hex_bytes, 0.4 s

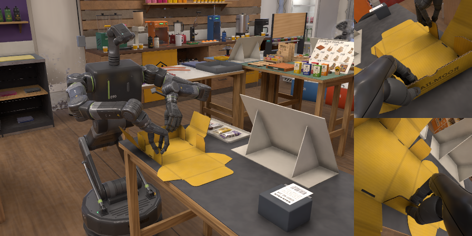R -87 583 1276, 6 99 -13, 89 0 45, 0, tips 16 39 124, 19 50 125, 5 53 125, -13 48 120, -28 49 109. L -59 582 1526, -27 95 -17, -45 4 89, 0, tips 16 -40 124, 22 -52 126, 6 -51 125, -12 -49 122, -27 -49 109. Base. Camera 643, -1 32 95, 100 2 0

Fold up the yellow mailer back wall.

8008197FE800800800FFF80080080080080080080080080080A7EA7F58008008007CF7DB83E74D8047BEFFF800800800800800800800800800800800800800800800800800800
